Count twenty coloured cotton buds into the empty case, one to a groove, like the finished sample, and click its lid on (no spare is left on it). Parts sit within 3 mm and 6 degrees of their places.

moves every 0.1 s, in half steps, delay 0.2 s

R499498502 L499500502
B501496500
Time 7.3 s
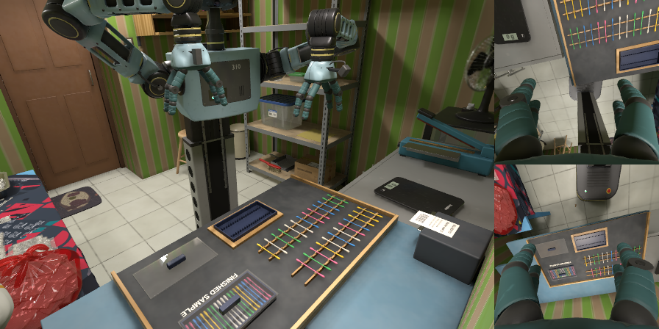C525 R467538416500600500585500552112t519434631i519566631m481566631r481434631e393486439 L548553447500600500415500448112t519566631i519434631m481434631r481566631e582509514

B502487500
R497500501 L497498501 B504474500
B506461500
B507450500
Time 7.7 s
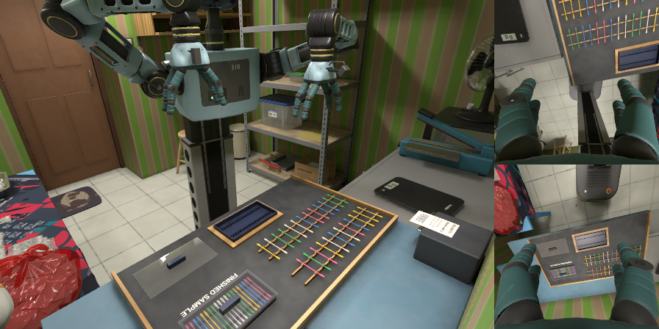C525 R464537414499600500585501552112t519434631i519566631m481566631r481434631e389486435 L545553445499600500415499448112t519566631i519434631m481434631r481566631e578509511

B508443500
B509441499
B509442499
B508446500
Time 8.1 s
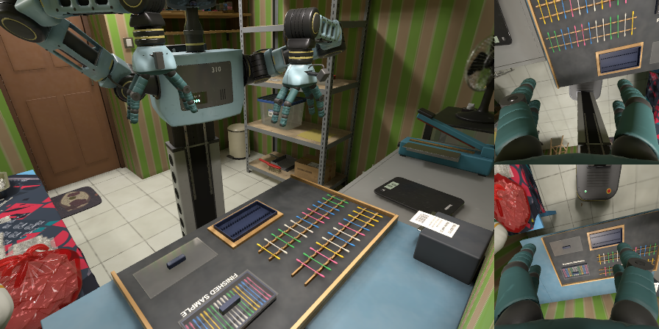C525 R445538398500600500585500552112t519434631i519566631m481566631r481434631e372486421 L526553429500600500415500448112t519566631i519434631m481434631r481566631e561509497

B507452500
B506462500
B504475500
B502489500
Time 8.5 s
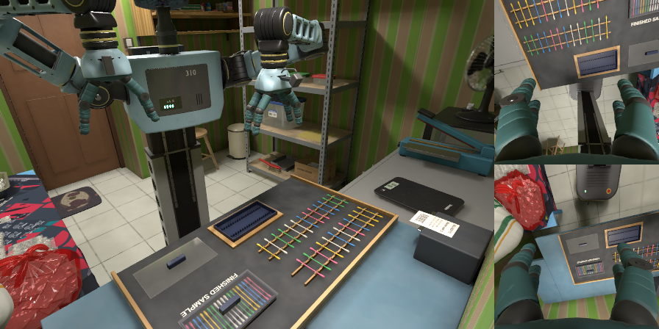C525 R429538385500600500585499552112t519434631i519566631m481566631r481434631e356486408 L510553416500600500415500448112t519566631i519434631m481434631r481566631e545509484

hold
hold
hold
hold
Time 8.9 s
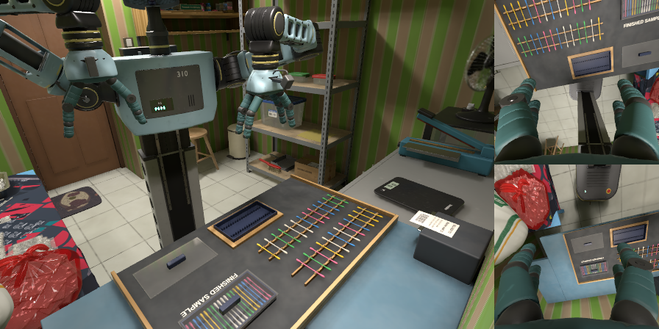C525 R428537384500600500585500552112t519434631i519566631m481566631r481434631e355485406 L510553415500600500415500448112t519566631i519434631m481434631r481566631e544509482

hold
hold
hold
hold
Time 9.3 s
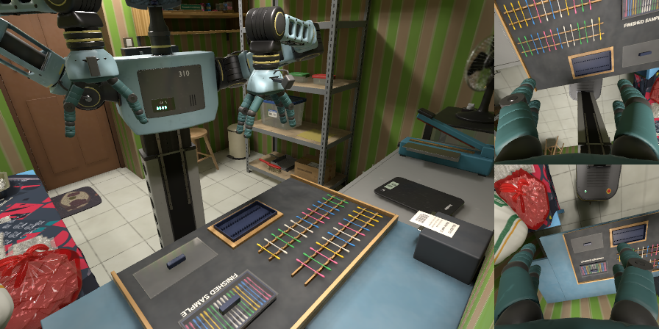C525 R427538384500600500586500552112t519434631i519566631m481566631r481434631e354486406 L509553414500600500415500448112t519566631i519434631m481434631r481566631e543509482

hold
hold
hold
hold
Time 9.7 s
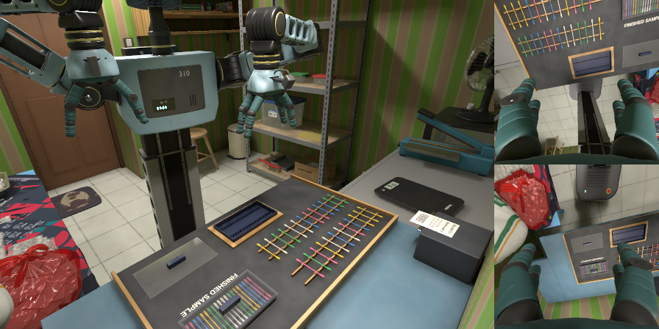C525 R428538384500600500585500552112t519434631i519566631m481566631r481434631e354486406 L509553414500600500415500448112t519566631i519434631m481434631r481566631e543509482

R494498499
R480496487498500499500
R458492469495498497500e469514510
R430492449494496494500e449524517
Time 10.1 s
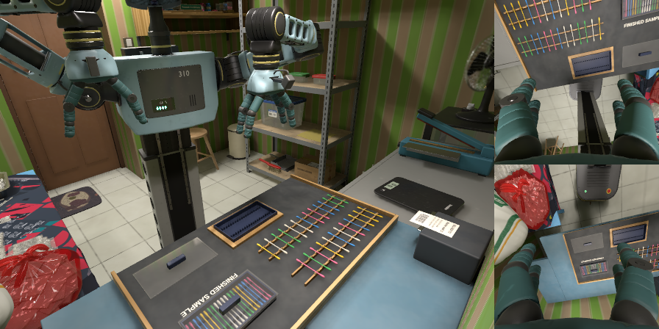C525 R427538383500600500585500552112t519434631i519566631m481566631r481434631e354486406 L509553414500600500415500448112t519566631i519434631m481434631r481566631e543509482

R401496435492492493500e430536523
R379506430493488492500e417556525
R365522429496480491500e411578524
R363546437499472490500e414600518
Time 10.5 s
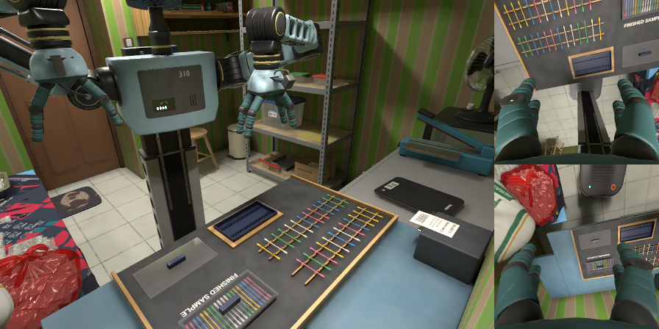C525 R413537373505600497583498555112t519434631i519566631m481566631r481434631e342492410 L509553414500600500415500448112t519566631i519434631m481434631r481566631e543509482

R378572448503460490500e423622510
R409600463506444490500e447636493
R451622477509426489500e472650475
R502634488506410490500e505650459
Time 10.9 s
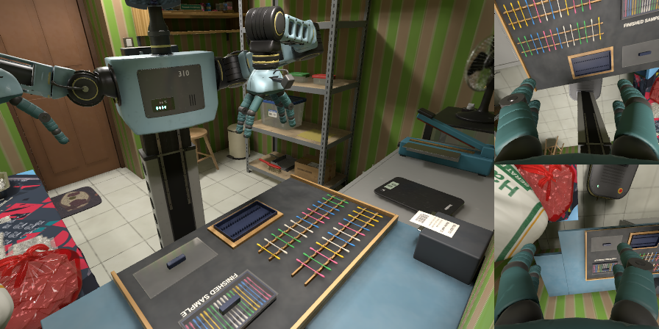C525 R392547363513599500570491571112t519434631i519566631m481566631r481434631e329512412 L509553414500600500415500448112t519566631i519434631m481434631r481566631e543509482

R556634494504400489500e537642438
R604626498501400489500e571630423
R647612500497404489500e599608413
R673594503490406492500e620582411
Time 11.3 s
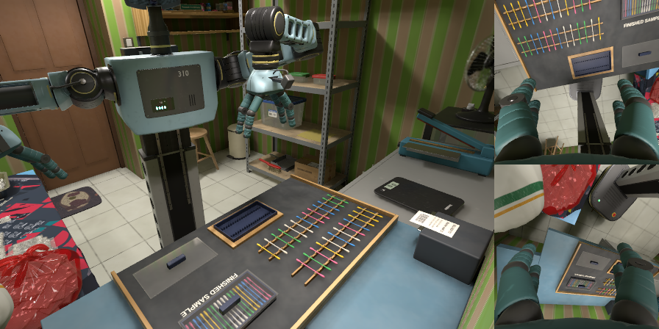C525 R394567361518598511530484594112t519434631i519566631m481566631r481434631e329531407 L509553414500600500415500448112t519566631i519434631m481434631r481566631e543509482

R679576511486410497500e631550417
R671556518480414503500e631526429
R653538521476420507500e627502440
R628526521474428510500e613484453
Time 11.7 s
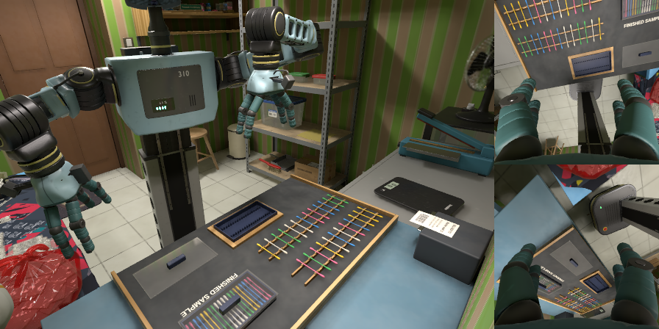C525 R425584361513598516470488595112t519434631i519566631m481566631r481434631e353547389 L509553414500600500415500448112t519566631i519434631m481434631r481566631e543509482

R602516518474440510500e595476466
R577508513476452510500e577478477
R552504509483466506500e556484486
R529500505489480503500
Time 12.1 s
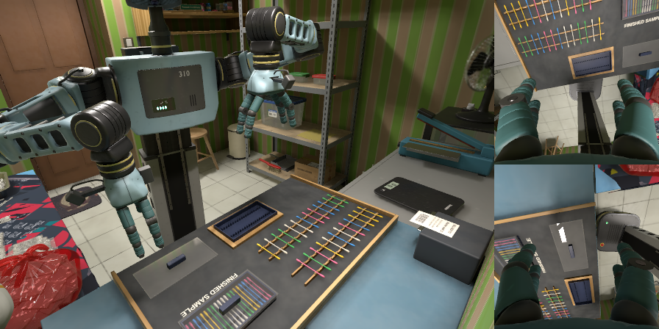C525 R444588364502600505438497578112t519434631i519566631m481566631r481434631e370545382 L509553414500600500415500448112t519566631i519434631m481434631r481566631e543509482

R511500504495492502500
hold
R499498502
hold
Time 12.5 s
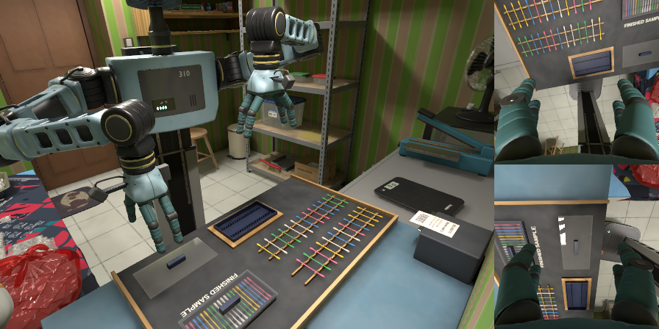C525 R448588364500600500431500572112t519434631i519566631m481566631r481434631e374543381 L509553414500600500415500448112t519566631i519434631m481434631r481566631e543509482

hold
hold
hold
R498498503
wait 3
Rt500504500i500495500m500496500r500505500 L502506492495498497500t500495500i500505500m500505500r500495500
Rt500512500i500488500m500488500r500512500 L507514479490496492500t500488500i500512500m500512500r500488500
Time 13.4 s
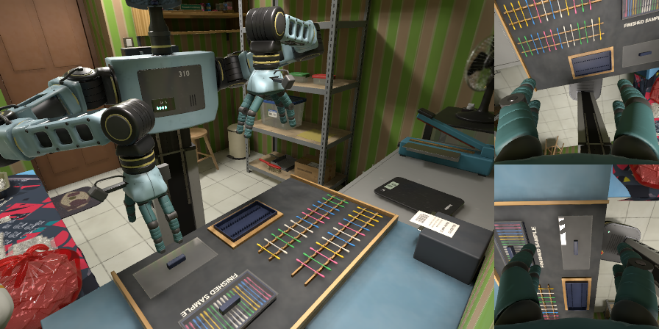C525 R448588364500600500431500573112t519434631i519566631m481566631r481434631e374543381 L509553414500600500415500448112t519566631i519434631m481434631r481566631e543509482

Rt500512500 L514528458485494489500t500488500i500512500m500512500r500488500
Rt500511500i500489500m500489500r500511500 L521540438483492486500t500489500i500511500m500511500r500489500
Rt500511500i500489500m500490500r500511500 L526554421479490484500t500489500i500511500m500511500r500489500
Rt500511500i500489500m500489500r500511500 L529562411478490483500t500489500i500511500m500511500r500489500
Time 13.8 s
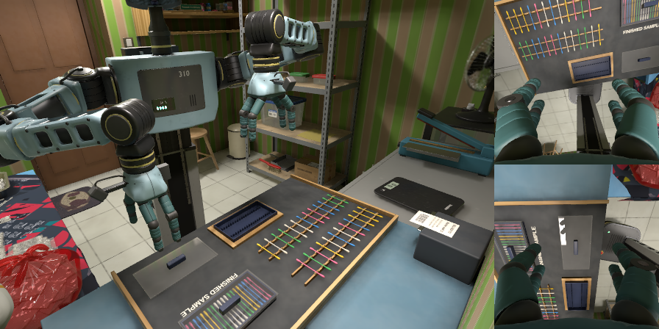C525 R448588365500600500431500573094t519445631i519555631m481556632r481445631e374543381 L511555410504600495416501446094t519555631i519445631m481445631r481556631e543510479

Rt500511500i500489500m500489500r500511500 L530568405478490483500t500489500i500511500m500511500r500489500
Rt500511500i500489500m500490500r500511500 L530570405478490483500t500489500i500511500m500511500r500489500
R498498503t500511500i500489500m500489500r500511500 L530574405476490482500t500489500i500511500m500511500r500489500
Rt500511500i500489500m500489500r500511500 L529576406475490484500t500488500i500511500m500511500r500489500
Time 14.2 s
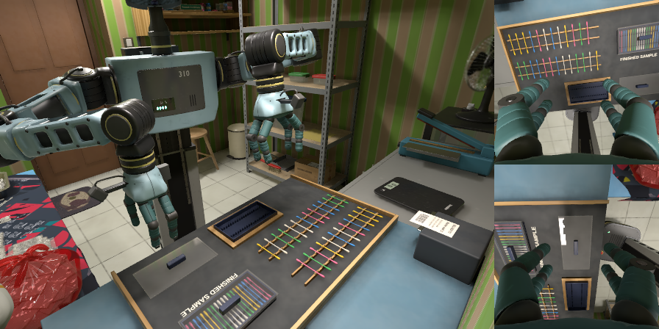C525 R448588364500600500431500573069t519458631i519544632m481544632r481456632e374543381 L516566394514598485420502441069t519542631i519456631m481456631r481544631e539514471

Rt500512500i500489500m500489500r500511500 L530578409475490484500t500488500i500512500m500512500r500488500
Rt500512500i500488500m500488500r500512500 L527582414475490484500t500488500i500512500m500512500r500488500
Rt500506499i500488499m500488499r500512499 L524582424478490483500t500487500i500512500m500512500r500488500
Rt500505499i500494499m500494499r500506499 L519580437479492484500t500487500i500513500m500513500r500487500
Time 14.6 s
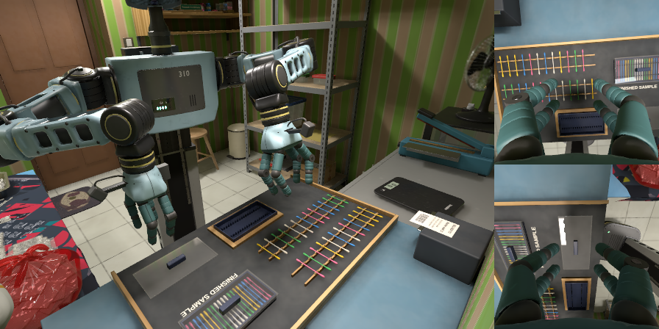C525 R448588365500600500431500573044t519472632i519532632m481532632r481468632e374543382 L521579378524594474424502436043t519528631i519469632m481469632r481531632e534521463

Rt500503500i500495500m500494500r500505500 L513568457484494489500t500494500i500513500m500513500r500487500
Rt500504500i500495499m500495499r500505499 L507552474486496492500t500494499i500506499m500506499r500494499
Rt500501500i500498500m500497500r500502500 L503530490491498495500i500506499m500506499r500494499
Rt500505499i500492498m500492498r500508498 Lt500495499i500505498m500505498r500495498
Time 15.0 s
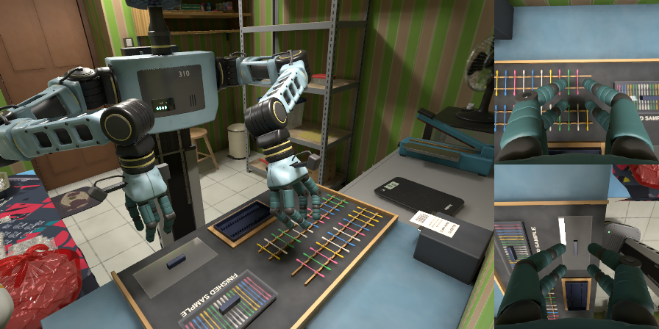C525 R448588364500600500431500573028t519478631i519523631m481523631r481477631e374543382 L525592367533588466427501432016t519515632i519483632m481483632r481517632e529527458

Rt500499500i500500501m500500501r500500501 Lt500499500i500503500m500503500r500497500
Ri500501500m500501500r500499500 Lt500497499i500506498m500506498r500494498
Ri500503501m500503501r500497501 Lt500501501i500499501m500499501r500501501
Li500500501m500500501r500500501
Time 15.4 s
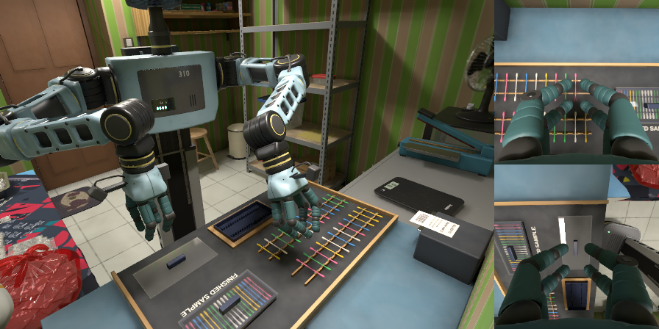C525 R448588365500600500431500573021t519481631i519519631m481519631r481481631e374543382 L525594366534587464427500431008t519511631i519487630m481487630r481513630e529528457

Lt500502501
hold
L502498505
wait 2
L500498504
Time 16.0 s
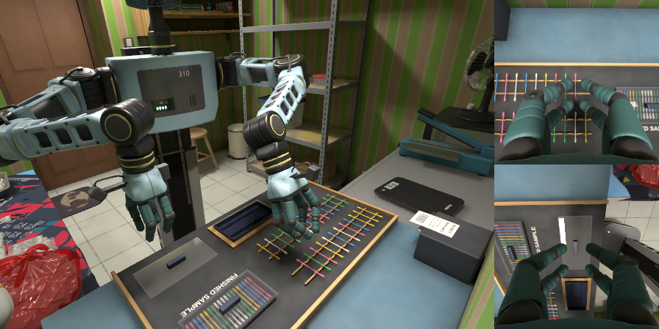C525 R448588365500600500431500573026t519479631i519521631m481521631r481479631e374543382 L525594366534587464427500431009t519513631i519488631m481488631r481512631e529528458

hold
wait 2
L501510503
L501522503
L501544503e490520490
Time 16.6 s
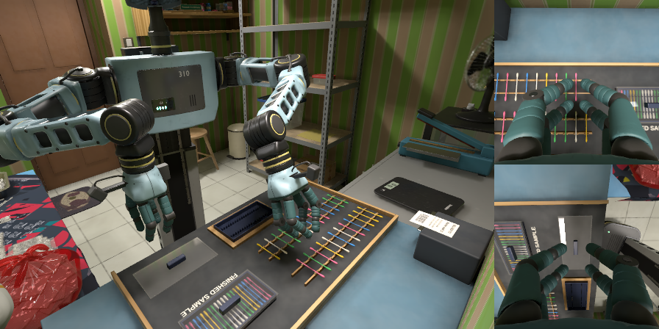C525 R448588365500600500431500573026t519479631i519521631m481521631r481479631e374543382 L525595366534587464427500431009t519513631i519488631m481488631r481512631e529528458

L502558501e486524488
L502566501500498500500
L501564503
L501550503
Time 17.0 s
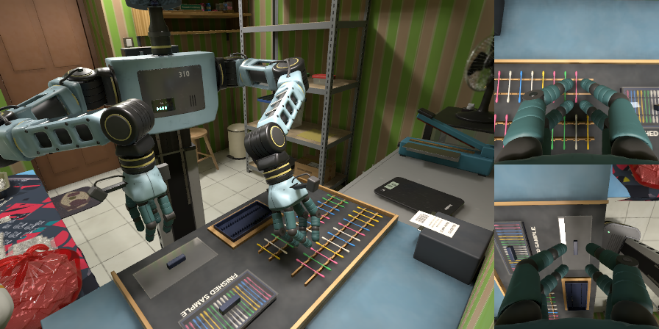C525 R448588365500600500431500573026t519479631i519521631m481521631r481479631e374543382 L525602366534587464427500431009t519513631i519488631m481488631r481512631e528531457

L501534503
L501518503
hold
hold
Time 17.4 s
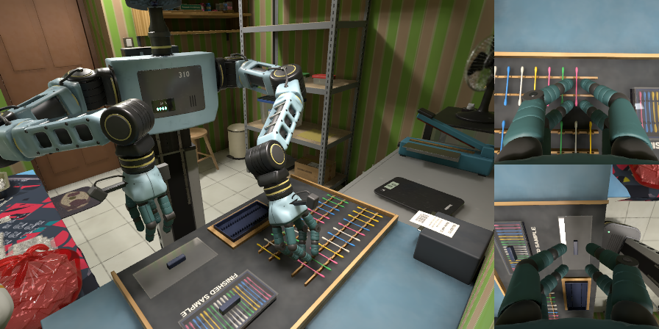C525 R448588365500600500431500573026t519479631i519521631m481521631r481479631e374544381 L526611366535587464428500431009t519513631i519488631m481488631r481512631e526536455

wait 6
L501512503
L503524502498500499500
L503528504
L501518503t500494500i500506500m500506500r500494500
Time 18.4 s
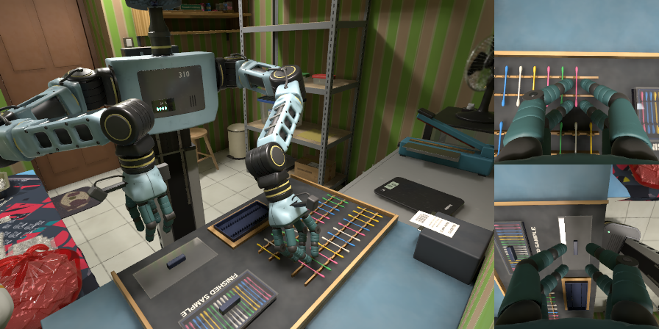C525 R448588365500600500431500573026t519479631i519521631m481521631r481479631e374544381 L526612366535587464428500431009t519513631i519488631m481488631r481512631e526537455

hold
Lt500494500i500506500
Lt500499499i500502499m500502499r500498499
L499500502t500497498i500505497m500507497r500493497
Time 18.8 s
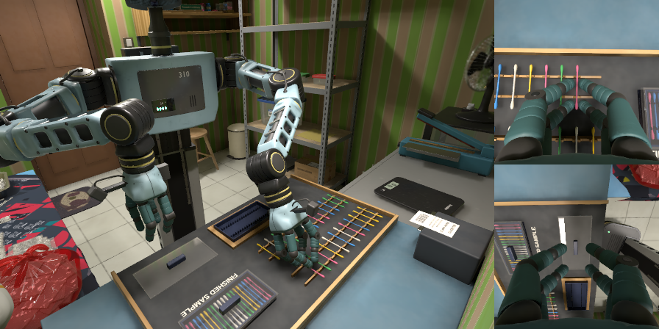C525 R448588365500600500431500573026t519479631i519521631m481521631r481479631e374544381 L526615366535586464428500431001t519509632i519491631m481490632r481510632e526538455

L499494502t500494496i500510494m500512494r500489494
L498482503t500492496i500512494m500514493r500486493
L491466509503500504500t500498499i500503499m500505498r500495498
R500498504 L476456519506500506500
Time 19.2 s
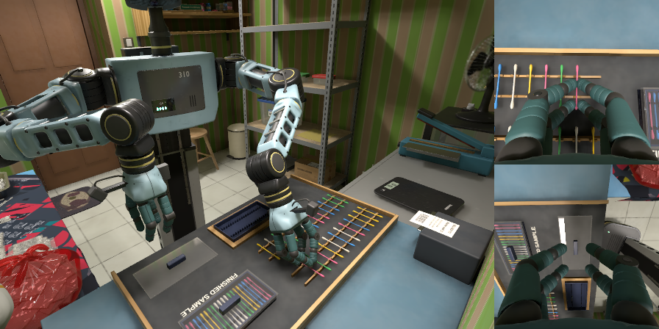C525 R448588364500600500431500573026t519479631i519521631m481521631r481479631e374544381 L526614366535586464428500431000t519506630i519494630m481492631r481508631e526537455

L450452536510500510500t500499500i500502499
L423456551514500512500
L403464563516500513500
L396472568517500514500
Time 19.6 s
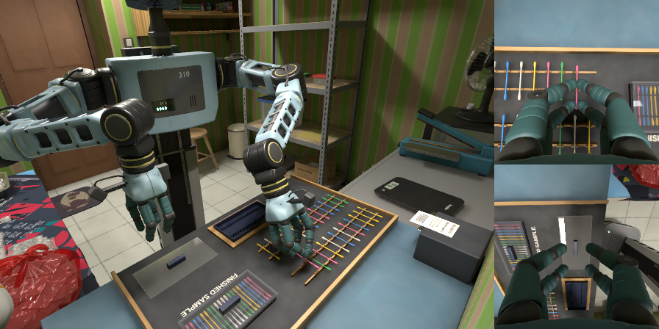C525 R448588365500600500431500573026t519479631i519521631m481521631r481479631e374544382 L521608369532589467428500431000t519507630i519494630m481491631r481508631e528533457

L392482570516500516500
L391488572516500516500
L391496572516500516500
L391502572517500514500
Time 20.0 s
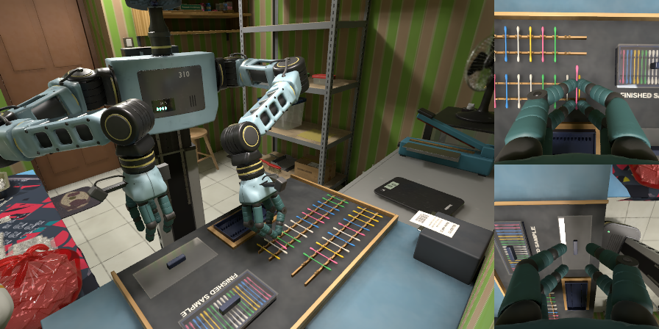C525 R448588365500600500431500573026t519479631i519521631m481521631r481479631e374544381 L503603380524594475428500431000t519507631i519494630m481491631r481508631e529529457

L399508565517500514500
L412514559516500513500t500498499i500503499
L434518544512500511500
L459518528507500508500
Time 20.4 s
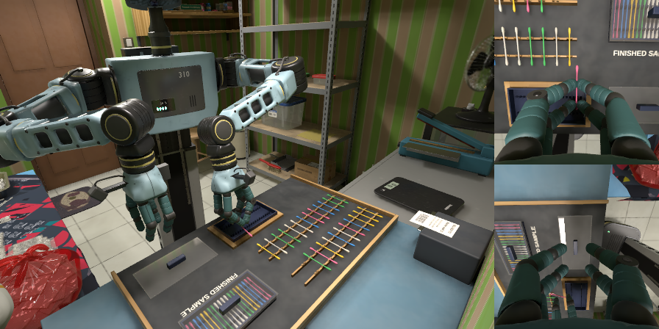C525 R448588365500600500431500573026t519479631i519521631m481521631r481479631e374544381 L486604392517597483428500431000t519507631i519494630m481492631r481508631e526530455

L480514516
L492508510503500504500
hold
hold
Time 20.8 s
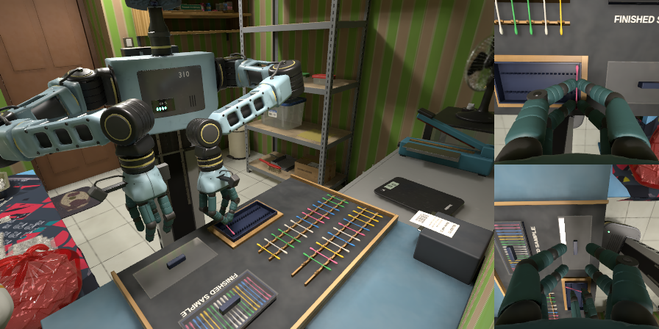C525 R448588365500600500431500573026t519479631i519521631m481521631r481479631e374544381 L479607396512598487428500431000t519507630i519493630m481492631r481508631e525532454

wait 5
L499498502
L500504500
L501518498
L501528498500498500500
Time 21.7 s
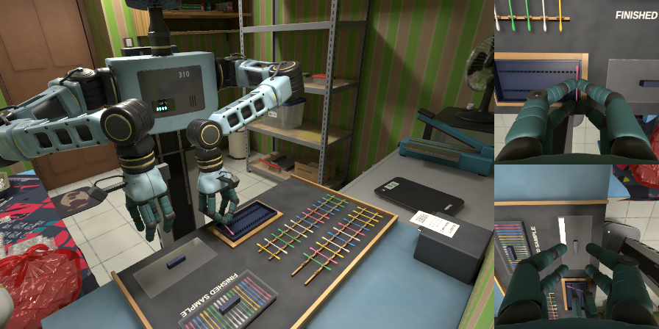C525 R448588365500600500431500573026t519479631i519521631m481521631r481479631e374544381 L478607396512599488428500431000t519507630i519493630m481492631r481508631e525532454

L503528499
L502520501r500496498
Lt500501500i500500499m500501499r500499499
L501502503t500505501i500496501m500498500r500503500
